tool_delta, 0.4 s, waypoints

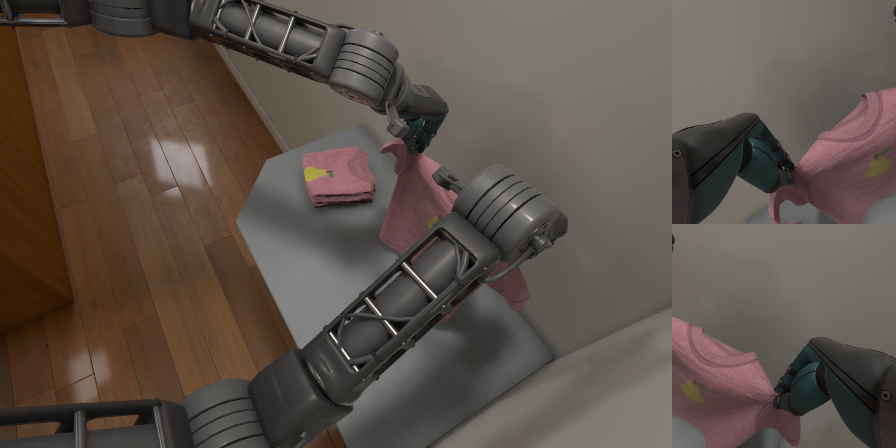R 266 493 280, 7 100 4, 86 -8 50, 0, tips 15 36 125, 21 50 125, 6 52 126, -13 47 121. L 155 495 476, 7 100 5, -87 9 -49, 0, tips 14 -37 125, 21 -49 125, 4 -48 124, -12 -47 122. Base. Camera 816, 2 85 53, 100 -2 0

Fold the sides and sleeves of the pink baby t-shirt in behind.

R500500495500500500500t504534484i499480491m499489494r500500500 L500500495500500500501t504467485i498519491m501506497r500500500
